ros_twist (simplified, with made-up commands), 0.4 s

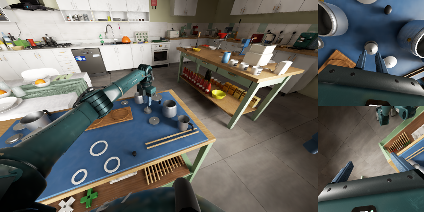R 291 -337 1111, 0 0 -100, 0 100 0, 110. L 639 193 905, -1 1 -100, -42 -91 -1, 26. Base. Head 11 39. Camera 114 16 1314, 77 15 -62, 19 -98 0

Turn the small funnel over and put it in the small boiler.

right_twist: {linear: {x: 0.000, y: 0.000, z: 0.000}, angular: {x: 0.00, y: 0.00, z: 0.00}}
right_gripper: {position: 0.110}
left_twist: {linear: {x: -0.005, y: 0.000, z: -0.063}, angular: {x: 0.00, y: 0.00, z: 0.00}}
left_gripper: {position: 0.026}
cmd_vel: {linear: {x: 0.000, y: 0.000}, angular: {z: 0.000}}
head: {pan: 0.00, tilt: 0.00}
